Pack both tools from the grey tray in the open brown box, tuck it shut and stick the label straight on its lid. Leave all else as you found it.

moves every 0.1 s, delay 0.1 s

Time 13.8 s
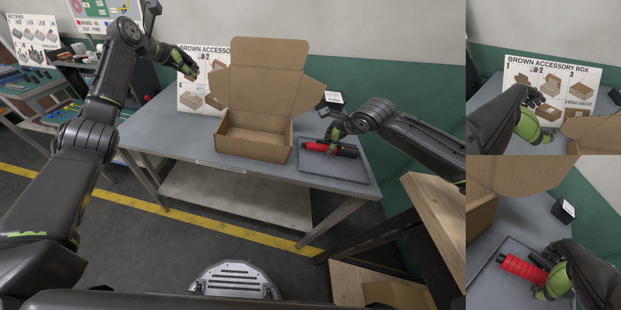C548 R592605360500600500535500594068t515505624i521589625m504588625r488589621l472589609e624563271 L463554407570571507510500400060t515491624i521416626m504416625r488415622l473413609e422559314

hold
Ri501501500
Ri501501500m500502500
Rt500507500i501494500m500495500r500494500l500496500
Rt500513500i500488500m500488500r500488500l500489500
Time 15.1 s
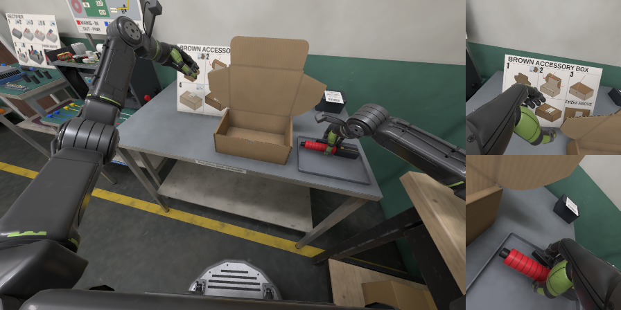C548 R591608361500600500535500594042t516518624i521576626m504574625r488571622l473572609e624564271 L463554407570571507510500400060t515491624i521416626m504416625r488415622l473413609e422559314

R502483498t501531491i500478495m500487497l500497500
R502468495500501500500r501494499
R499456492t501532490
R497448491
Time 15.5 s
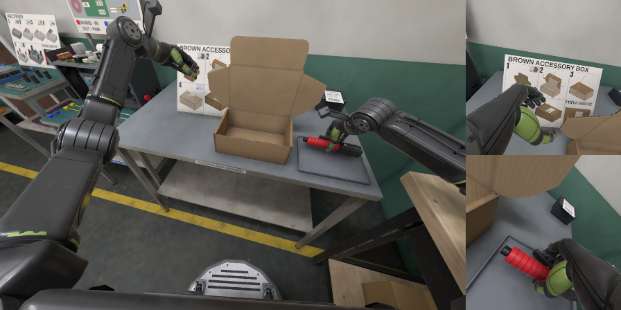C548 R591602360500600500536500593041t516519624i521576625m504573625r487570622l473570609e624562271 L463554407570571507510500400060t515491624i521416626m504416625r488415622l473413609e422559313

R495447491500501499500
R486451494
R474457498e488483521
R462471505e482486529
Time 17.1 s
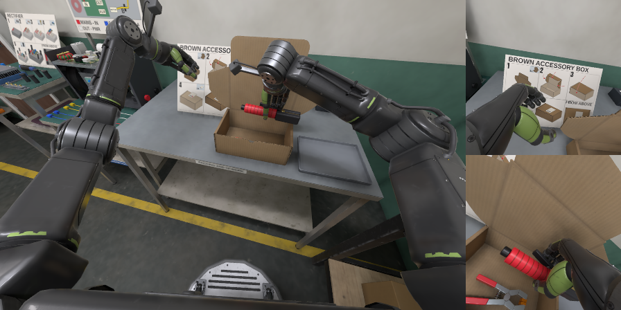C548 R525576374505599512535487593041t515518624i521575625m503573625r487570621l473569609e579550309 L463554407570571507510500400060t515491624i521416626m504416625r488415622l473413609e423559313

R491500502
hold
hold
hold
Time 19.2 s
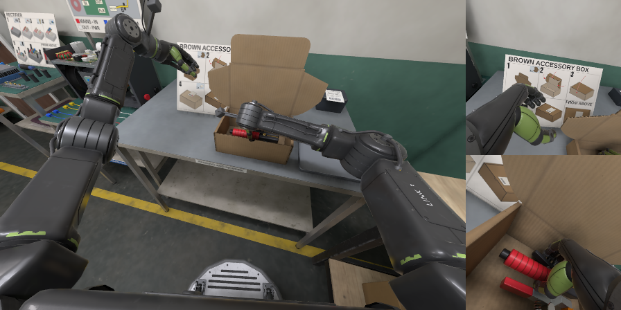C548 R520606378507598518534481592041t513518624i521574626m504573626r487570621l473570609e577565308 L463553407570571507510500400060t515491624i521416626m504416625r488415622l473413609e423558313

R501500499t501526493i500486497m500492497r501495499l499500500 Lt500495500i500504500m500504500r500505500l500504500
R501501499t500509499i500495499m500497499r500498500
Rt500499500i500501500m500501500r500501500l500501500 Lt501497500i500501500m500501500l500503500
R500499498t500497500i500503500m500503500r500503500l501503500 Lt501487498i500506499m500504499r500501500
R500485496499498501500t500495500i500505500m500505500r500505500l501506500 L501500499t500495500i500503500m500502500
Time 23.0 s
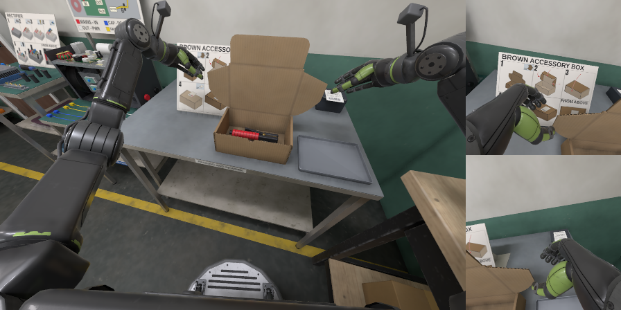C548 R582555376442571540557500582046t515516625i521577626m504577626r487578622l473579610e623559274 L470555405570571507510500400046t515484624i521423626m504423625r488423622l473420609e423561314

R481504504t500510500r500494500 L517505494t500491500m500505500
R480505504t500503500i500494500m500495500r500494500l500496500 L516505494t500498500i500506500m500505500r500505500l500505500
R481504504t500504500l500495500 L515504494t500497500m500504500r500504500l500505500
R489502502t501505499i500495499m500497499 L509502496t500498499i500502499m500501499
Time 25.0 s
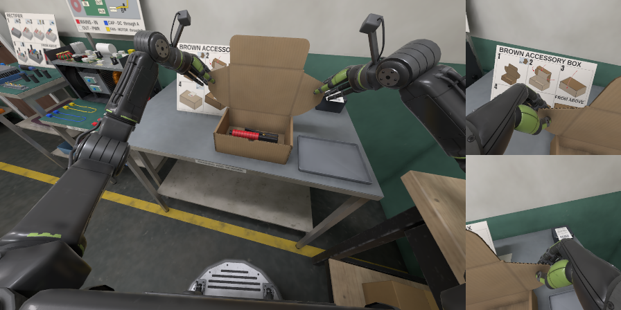C548 R571559377448571548568500574006t515536625i521557626m504557625r487560622l472559610e620560279 L479559400568571517524500403006t515465625i521444626m504443626r487441623l472442610e423569312

R490499487500518500500t501503499m500499499l500495500 L503500484500483500500t501495499i500503499m500501499r500503499l501506500
R487499485500517500500t502510497i499498498m500498498e489496514 L505500481500483500500t502489496i500504497m500502497r500502499
R484500484500516500500t502516495i499496497m501496497r501497499e487495516 L507500478500484500500t503483494i499506496m500504496r501504499
R481500483500514500500t503518494i499494497m501493497r501496499 L509500476500487499500t503483494i499506496m500506497r501506498
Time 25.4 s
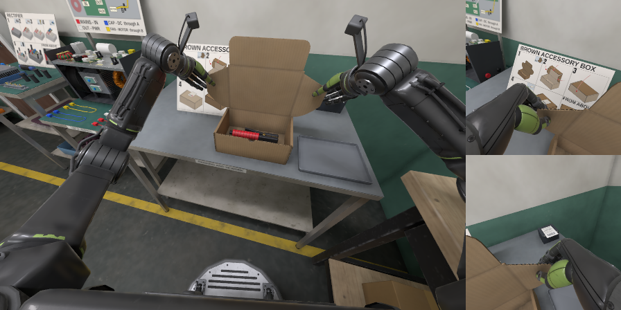C548 R568559372462571560584500554002t514537624i521552625m504557626r487563622l472553610e616559283 L479559395562571534548500412002t514463624i521450626m504444626r487440622l473448610e422574311

R479501484500511501500t503515495i500492497 L511500475499490499500t503486495m500507497r501505498
R477501486500508501500t502513495m500492496r500497499 L513500477499493500500i500508497r501505498e506501502
R476501488499505500500i499490496m500493497 L515501478500495500500i500510496r500502499
R475502490499504500500i498489495 L517502480500496500500t501488496
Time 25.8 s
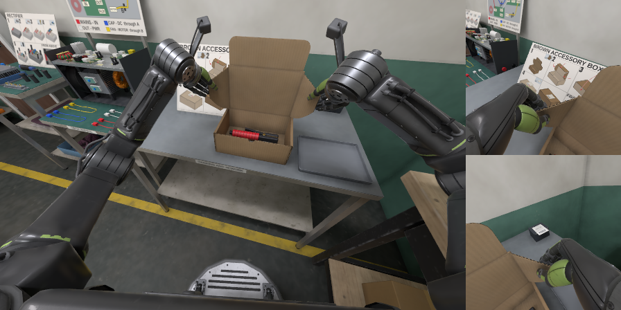C548 R561560366473570566592500538000t516541624i522554625m504555625r488560621l472552610e610559290 L483560386555571544562500422000t515460623i521447625m503446625r488444620l473449610e424576311

R474503493500504500500m500497499 L519502482500496500500m501503499
R475506493501503500500i500491496e480499515 L519505482500497499500t500486495i499510496m501501500
R477510490503502501500 L516508481502499497500
R480514487504499502500 L512513480503501496500t498486495m500499501
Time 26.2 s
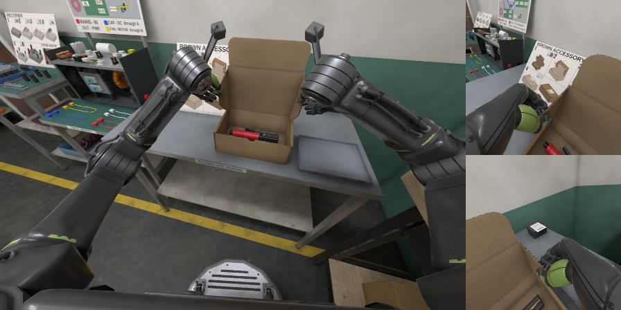C548 R552561363478570568595500531000t517541624i520557626m504553625r488559621l472552610e603558296 L489561379552570549568500427000t517461624i522445626m504449624r487444620l473449610e428577311

R485518486503497502500t496512496 L506517481502503496500
R490521486503495502500 L502520483502506496500t496488496m500502499
R493523487502492502500 L499522485501509497500
R497524489501489502500 L498524488500511498500e477518483
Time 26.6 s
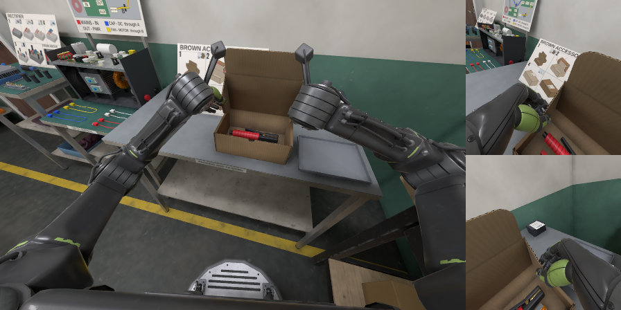C547 R548567358477564573595499531004t517540624i521562627m504555626r488559621l472552610e603563297 L490567373556564553568501427003t517461624i522440627m504446626r487444620l473449610e425585308

R500525490501488501500 L496524491499512498500
R500520493501489501500 L497520494499511498500
R498512498 L500512497
hold
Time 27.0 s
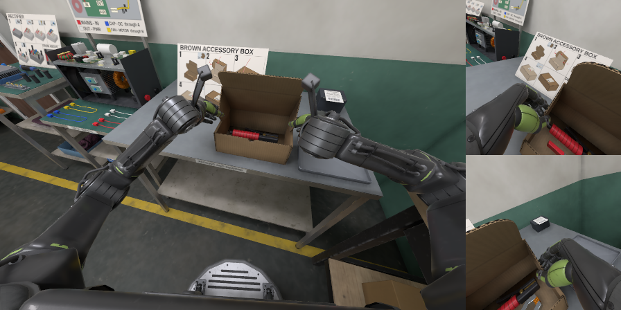C547 R548575353468561573591499541006t514538625i522562627m504556626r488559621l472552610e610569289 L487575369563561547559501420006t515463624i523439627m504445626r487444620l473449610e416592301

hold
R496503501
L503503499t500492497i498509497m500501499
Lt500499500i500499500m500499500
L502503498t500502500i500498500m500498500r500498500l500498500
Rt501515494i498483494m501497498 Lt500504500i501496500m500496500r500495500l500495500
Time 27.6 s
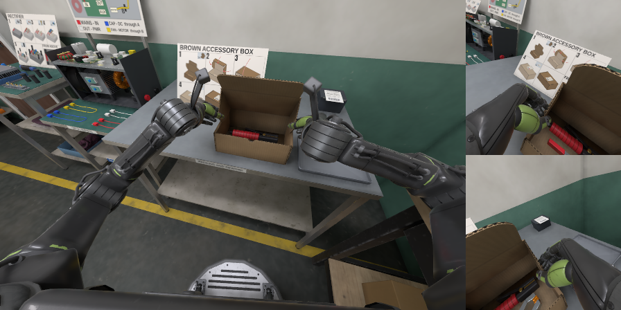C547 R548575353467561572591499542006t514538625i522562627m504556626r488559621l472552610e611569289 L487575368564561546558501419009t515464625i523437628m504445625r487444620l473449610e415593301

L498498493t499510500i500490499m500489500r500491500l500487500
L491491483t500522499i500484498m500479500r500478501l500474500
L482484483500503503500t500527499i498477496m500476500r500473501l500471501
L472479494499507508500t500519499i498483498l500478500
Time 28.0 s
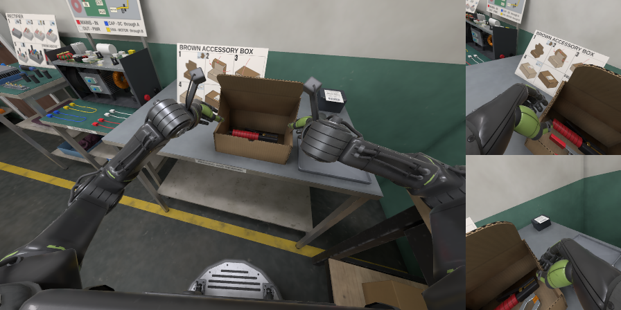C547 R548575353467561572590499543005t515538624i520561626m504556625r488559621l472552610e610569288 L484573363564563544556501417048t515485624i523419626m504424626r487422622l472423611e411592299

L468475507499510512500i499492500m500488500l501490499
L470474514499511513500t500503500i500500501r500497500l500495498
L476471515499511514500
L484467514499511514500
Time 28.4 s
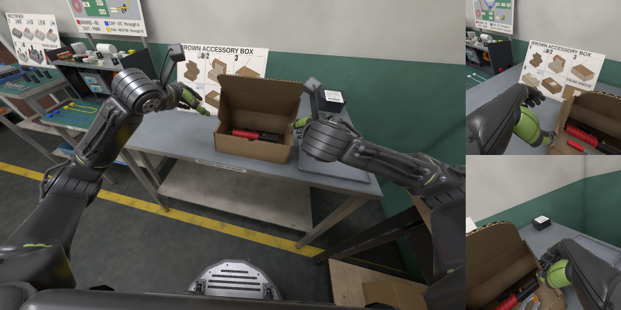C547 R548575353467561572590499543005t515539624i520561626m504556625r488559621l472552610e611569288 L473564366559573534543507410068t515494624i521411625m504413626r487412621l473413610e405583300

L494463512499512514500
Rt499513496i500483495 L502460511499512514500e513457519
L508459510499511514500
L511459508500511515500
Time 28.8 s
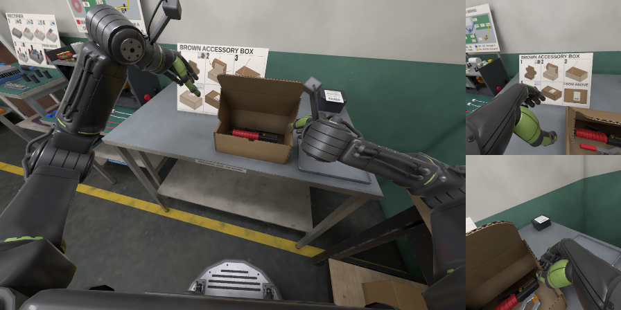C547 R548575353467561572591499542005t515538624i521561627m504556625r488559621l472552610e611569288 L471548371547585523525513404068t515495624i521412626m504412626r487412622l473414610e407567306

L517461506500511515500l499496499
L523466504499511514500
Rt499515495i499483494m500498500 L533474501499511514500
L542483497500511513500
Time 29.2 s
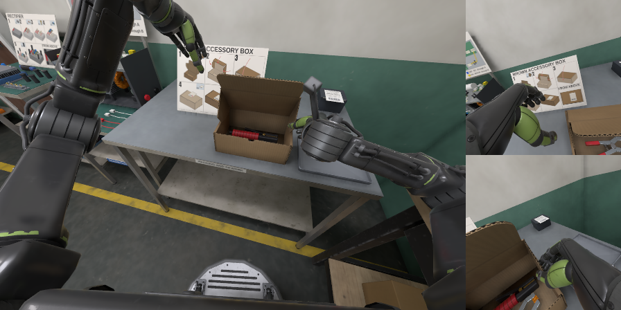C548 R548575353467561572591499542005t515538624i521561627m504556625r488559621l472552610e611569288 L479533373531594515505514401068t515495624i521412626m504412626r487412622l472410609e418549313

L549490493500510512500
L552495491500509512500e538473502
L553498491500509511500e534467497
L551498491500508511500e537469494
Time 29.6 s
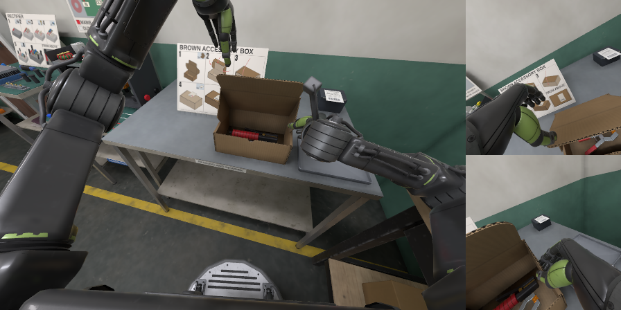C548 R548576353467561572590499543005t515538624i520560627m504555625r488559621l472552610e610569288 L500530370514598510487512402068t515495624i521412626m504412626r487412622l472410609e435537315

L544503491500507509500e536480495
L534513493500506506500e527497499
L518521495499504504500
L505524494497502502500
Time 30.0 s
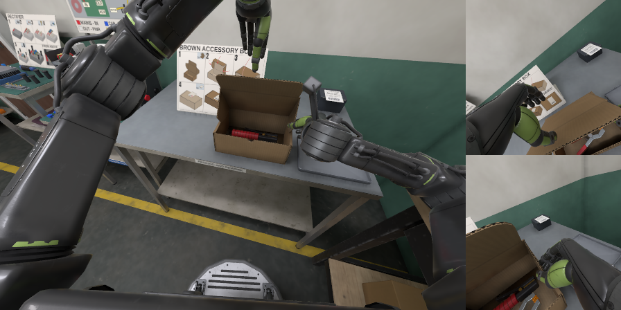C548 R548575353467561572590499543005t515538624i520560627m504555625r488559621l472552610e610569288 L517534367502600508476509403068t515495624i521412626m504412626r487412622l472410609e449528314

L498525491495500501500
L496525488492500502500e495510503
L496525488490500502500e494504501
L496526490490500502500e495504501
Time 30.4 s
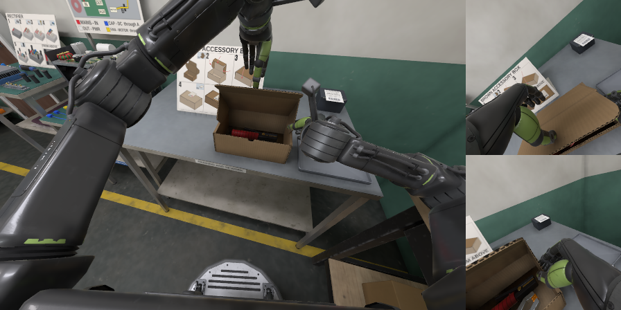C548 R548577353467562571590499543006t513538624i520560627m504556626r488559621l472552610e610569288 L517545363500600499475499403066t515493624i521412626m504412626r487412622l472410609e449533315

L496528492494500502500
Rt502514495i500483494m500498499 L497529494500500500500t500501501
L498528498507500498500
L499525502513500497500
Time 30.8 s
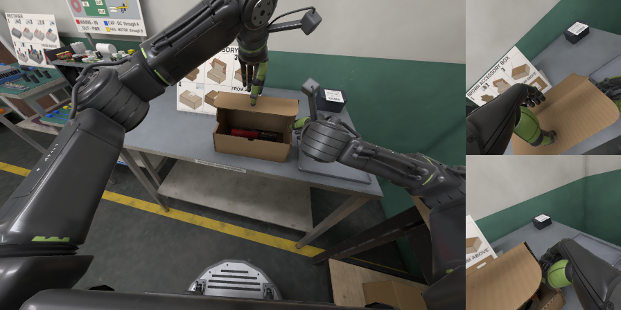C548 R547576353466561571590500543005t513538624i520560627m504556626r488559621l472552610e610569288 L516556360498600493475493403067t515494624i521412626m504412626r487412622l472410609e446537316

L500518503512500497500t501501500
L500509501507500498500
Lm500501500r500503500l500503500
Lt501493500i499504500m500502499r500505500l500505500
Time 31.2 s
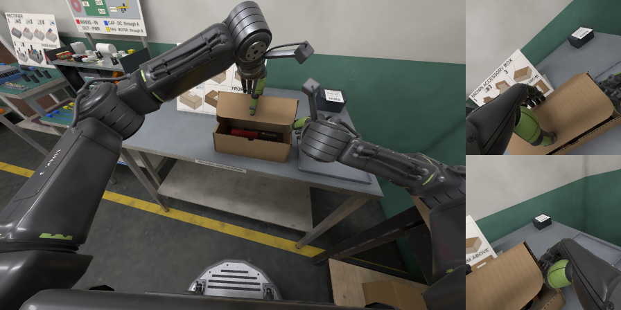C548 R547576353466561571590500543005t514538624i521560627m504556626r488559621l472552610e610569288 L517561362501600507475507403069t514496624i521412626m504412626r487412622l472410609e441543317

hold
Rt501507498i500491497m500499500 L499502499m500502500
Rt499500500i500500501m500501500 Li500503500
R498498497t500498500i500502500m500502500r500502500l500502500 L498503500501500499500
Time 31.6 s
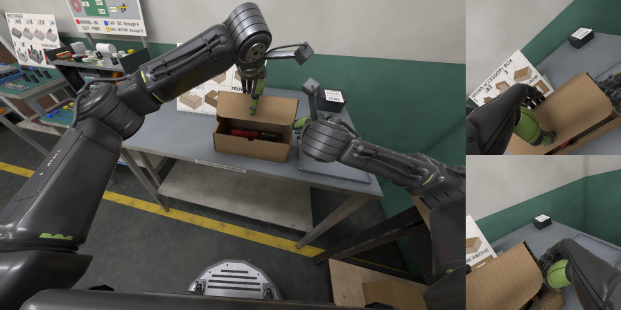C548 R547576353466561571590500543006t514537624i521561627m504556626r488559621l472552610e610569288 L517561362501600507475507403067t514494624i521412625m504413625r487416622l472415609e441543317

R498498497t500496500i500503499m500504500r500505500l500505500 L499504500t501496500
R500498490t500492500i500506498m500509500r500509500l500513500e505496496 Lt500498500i500501500m500501500
R505497477t501492500i500504498r500505501l500510500e509495491 L499503501501500500500t500498500
R517493472i500502499r500501501e520493480 L499508502503500499500t500498500i500499500m500499500
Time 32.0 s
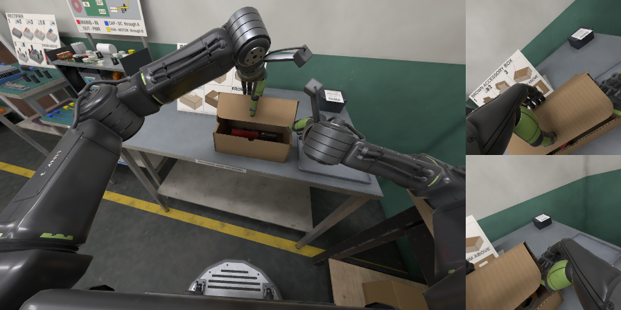C548 R547576350465561571590500545018t514532624i521566626m504562626r488566621l472561610e611569288 L517562362502600508475508403068t514496624i521413625m504413625r487417622l472415609e440544317

R533488477500500499500t501498500i500498500m500501500l500505499e530489465 L499515503506500498500t500498500
R543485490499498495500 L500520503508500498500
R545485503498495490500t500501500 L500523503508500498500t500498501
R541487513498493486500 L499522500510500497500
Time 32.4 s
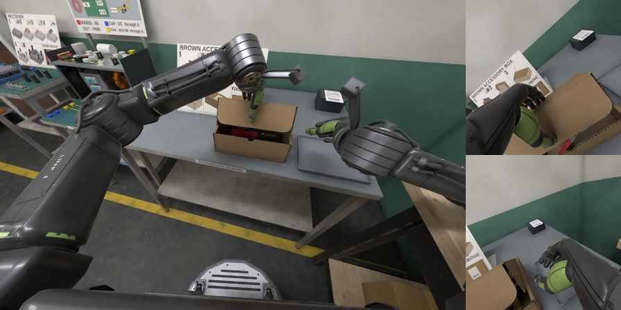C547 R562571343466563570588496546022t515528624i521566626m504565626r488565622l473567609e622564274 L518569364504599517475517405070t514498624i521412625m504413625r487417622l472415609e438548317

R537488519499493484500 L496522495514499496500
R533490521499493484500 L495522490516500495500t501493500r500495500l500495500
R533490521498492483500 L495521488516500495500t501492500
R526492516498494486500 L496516489513500496500t501492500r500495500
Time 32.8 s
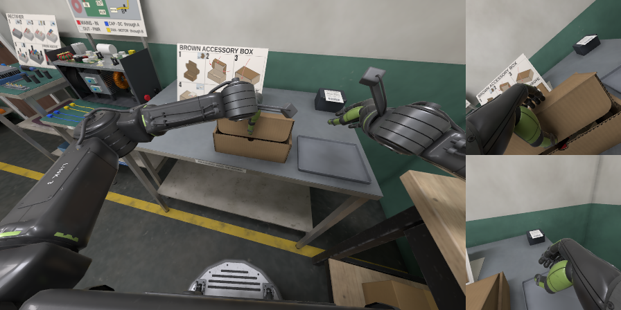C547 R579567351474572564580478556021t515529624i521565626m504565625r488565622l472568609e629560262 L517577362509593536477537410073t514499624i521411625m504411625r487414622l472411609e432556317

R512495507 Lt501492500r500498500
Li500504500e499498500
R499499499501500500500 L499500499t501492501m500504500
Lt501492501i500505501m500505500r500501500
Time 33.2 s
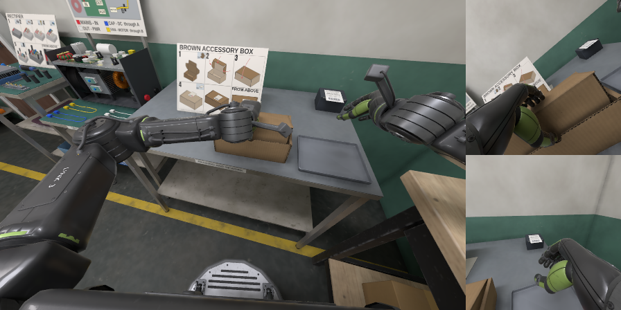C548 R584566354478575563575472560021t515529624i521565626m504565625r488565622l472568609e630558259 L516580360511589544478545413073t515497624i521409625m504409625r487411622l472410609e429560316

Lt501491501i500506501m500506500
hold
Li500507500m500507500
Lt501491500
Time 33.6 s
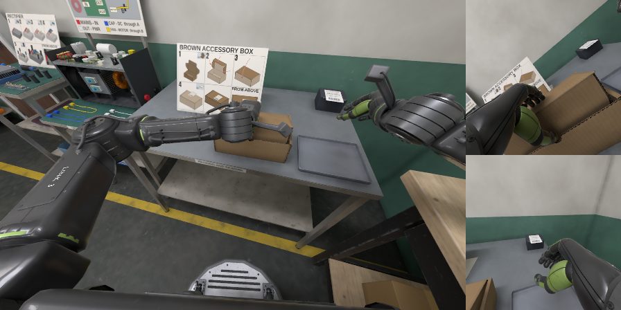C548 R584566354478575563575472560021t515529624i521565626m504565625r488565622l472568609e630558258 L516580360511589544478545414071t515495625i521410625m504409625r487412622l472410609e429560316

Li500508500m500507500
Lm500508499
Rt500494502i501508502m500504501r500498499l500499500
Rt500480502i502520502m500516502r501485490l502491498 Li499508500
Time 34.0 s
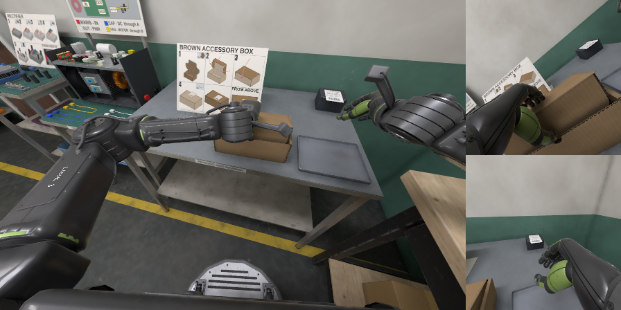C548 R584566354478575563575472560022t515529624i521566626m504565626r488565622l472568609e630558258 L516580360511589544478545414069t515494624i521411625m504410625r487412622l472410609e429560316

Rt500469500i503533499m501526502r502475471l505478486 Lm500508500
Rt500468497i502531497m502530500r502480457l507472467
Rt500477497m502526498r501491461l504482458 Lm500508500
Rr501499479l501496470 Lt501492500i500508501m500508499
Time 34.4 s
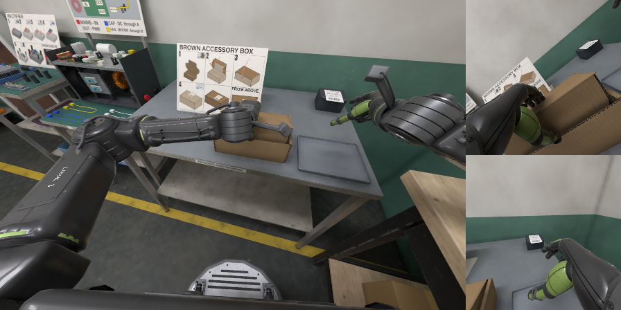C548 R584566354478575563575472560088t515495625i524602625m505595628r490539583l479540584e630558258 L516580360511589544478545414068t515494624i521412625m504411626r487412622l472410609e429560316

Rl500501485
Rm500502499r500500498l500501496 Lm500509499
Rt500504501i500497501m500498500r500501496l500500497 Lt501495500i500504500m500505499r500497500l500497499
R503500507499498497500t500517502i500486501m500488500 L498499494497500501500t501497500i500502500m500503500r500496500l500496499
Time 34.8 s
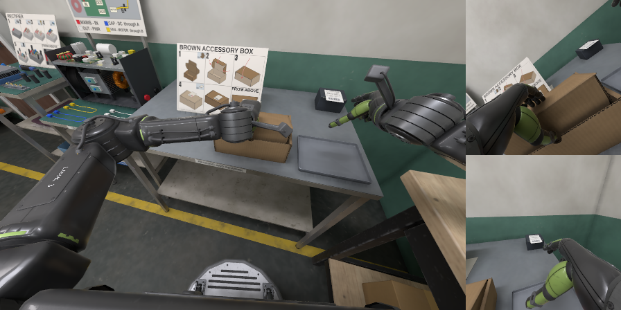C548 R584566354478575563575472560096t515488623i524605624m506606626r490539570l479539561e630558258 L516580360511589544478545414067t515494624i521413626m504413625r487412622l472410609e429560316

R509502518497496494500 L496496488494500502500t501498500i500501500m501502500
R513504525496496492500t500512500i500490499m500489499e498498508 L495494485492500502500i500501500m501501500
R514504526496495491500t500509500i500490500m500489500 L495495484491500502500t500502500i500501500
R513503526497495491500t500511500i500488500m500488500 L495501485489500503500t499505500i500501500m500501500
